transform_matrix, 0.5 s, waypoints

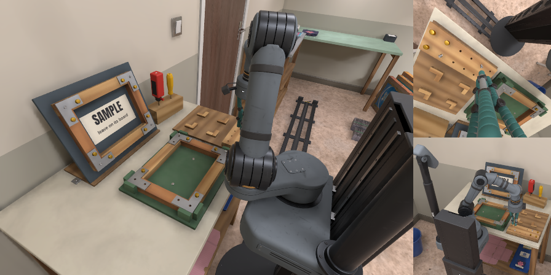R 295 -228 90, 0 -1 -100, -98 17 -1, 11. Base. Camera 124 487 582, 32 -72 -62, -89 -46 7
matrix: -0.173 -0.985 0.004 0.295 -0.985 0.173 -0.011 -0.228 0.010 -0.006 -1.000 0.090; gripper: 0.011
base: 0.000 0.000 0.000

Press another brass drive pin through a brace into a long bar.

matrix: -0.173 -0.985 0.001 0.306 -0.985 0.173 -0.003 -0.093 0.002 -0.001 -1.000 0.087; gripper: 0.000
